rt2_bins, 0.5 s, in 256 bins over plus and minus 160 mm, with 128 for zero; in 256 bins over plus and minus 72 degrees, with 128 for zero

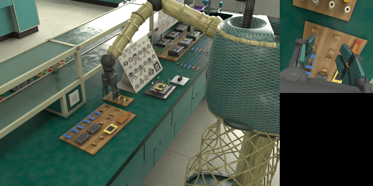R 754 -44 953, 0 0 -100, -94 33 0, 61. Base. Camera 233 1411 1934, 19 -82 -53, -97 -22 0

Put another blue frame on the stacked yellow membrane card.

0 184 193 105 128 128 127 117 128 128 128
